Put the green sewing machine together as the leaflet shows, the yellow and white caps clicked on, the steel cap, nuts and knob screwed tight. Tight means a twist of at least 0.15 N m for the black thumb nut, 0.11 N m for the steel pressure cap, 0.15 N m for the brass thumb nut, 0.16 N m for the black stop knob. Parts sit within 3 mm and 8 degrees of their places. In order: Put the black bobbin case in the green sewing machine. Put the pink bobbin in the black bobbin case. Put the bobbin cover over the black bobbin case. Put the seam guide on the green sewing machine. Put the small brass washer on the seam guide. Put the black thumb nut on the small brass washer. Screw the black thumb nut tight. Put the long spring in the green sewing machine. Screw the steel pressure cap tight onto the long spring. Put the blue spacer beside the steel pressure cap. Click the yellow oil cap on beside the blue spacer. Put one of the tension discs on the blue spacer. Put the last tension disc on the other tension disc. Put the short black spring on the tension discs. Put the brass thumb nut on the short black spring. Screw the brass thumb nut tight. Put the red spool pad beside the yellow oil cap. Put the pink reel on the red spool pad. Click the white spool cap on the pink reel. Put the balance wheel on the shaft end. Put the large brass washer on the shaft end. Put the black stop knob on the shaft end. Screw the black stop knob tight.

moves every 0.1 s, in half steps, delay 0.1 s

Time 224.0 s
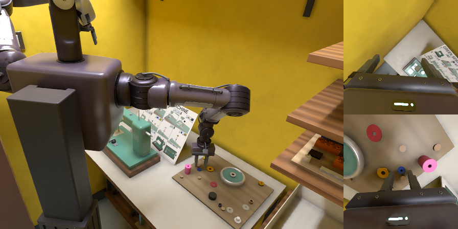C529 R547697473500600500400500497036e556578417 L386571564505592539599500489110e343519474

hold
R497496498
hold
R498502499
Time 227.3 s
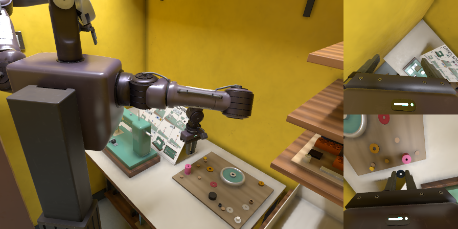C529 R531677474500600501419500442022e556577411 L386571564505592539599500489110e343519474

R449474543500464500500
R445472548500464500500
R444472554500466500500
R442472561500466500500
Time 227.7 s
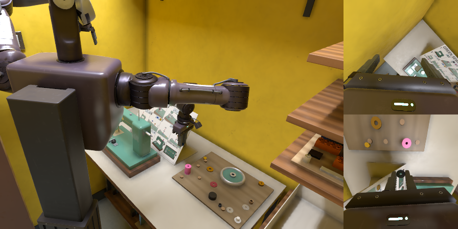C529 R518670486500600500441500419022e555576429 L386571564504592539599500489110e343519474

R439474563500464500500e479484596 Le505502503
R439472563500464500500
R437470562500464500500
R436470556500464500500e463476583
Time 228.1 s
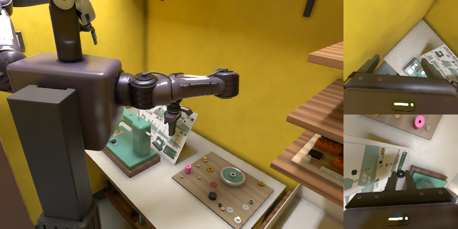C529 R507665498500600500462500408022e552573445 L386571564504592539599500489110e343519474

R434470551502464501500e454462580
R433470545502464501500e452456571
R433466538500464500500e449458565
R432464535500464500500e445460560
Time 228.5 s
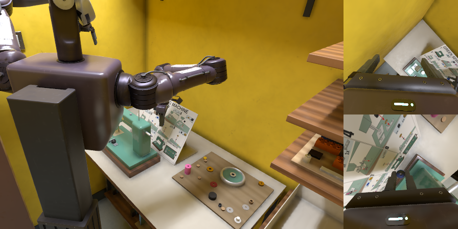C529 R493659510499600500489500401022e543566461 L385571564505592538599500489110e343519474

R431464530500464500500e444468554
R428462523500464500500e444464547
R429462519502466501500e441458541
R428462513502466501500
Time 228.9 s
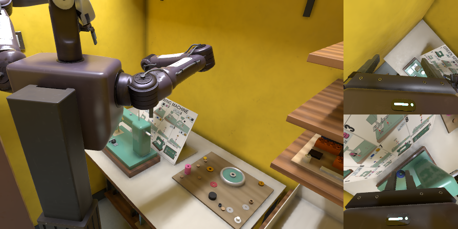C529 R477651517500600500517500401022e531557473 L385571564505592539599500489110e343519473

R426458508500464500500
R425458502500464500500e440468528
R422458495500464500500e435454520
R423456494500464500500e435458516
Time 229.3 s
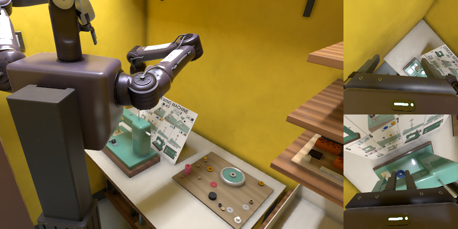C529 R461643520500600500543500410022e519549479 L385571564505592539599499489110e342519473

R425458490499466502500e441470514
R434466489499470502500
R456478491502480501500
R475494494500488500500
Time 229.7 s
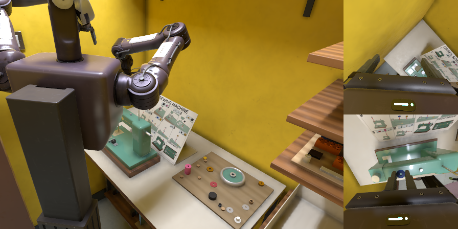C529 R445634518500600499565500424022e506541482 L385571564505592539599499489110e343519473

R490504496
R499506497
hold
hold
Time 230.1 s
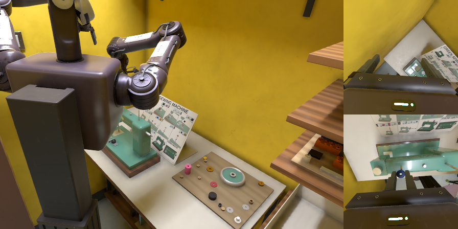C529 R441634518500600499569499428022e503541483 L385571564505592538599499489110e343519474

R502500497
hold
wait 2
R504500498
R505500496
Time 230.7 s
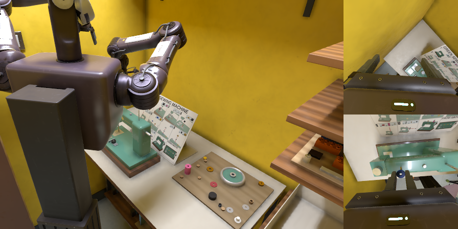C529 R441634518500600499569500427022e503541483 L385571564505592539599499489110e342519474

hold
hold
hold
R499504497
R499508497
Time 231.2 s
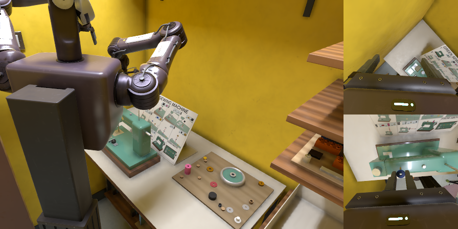C529 R442634518500600499569500427022e504541483 L385571564505592539599499489110e342519474

R499512497502500501500
R502514497
R502520497
R501528498
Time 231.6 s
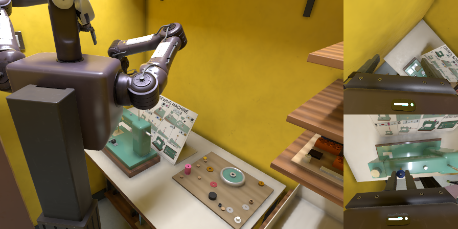C529 R441638518499600500569500427022e504543484 L385571564505592539599499489110e342519474

R501534498
R501532498
R502518497
R502504497
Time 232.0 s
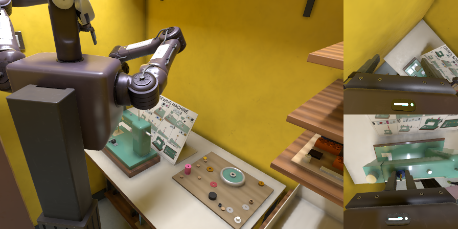C529 R441645518499600500569500427022e503547486 L385571564505592538599499489110e342519474

hold
hold
R501498498500500500510
R501498498500500500509
hold
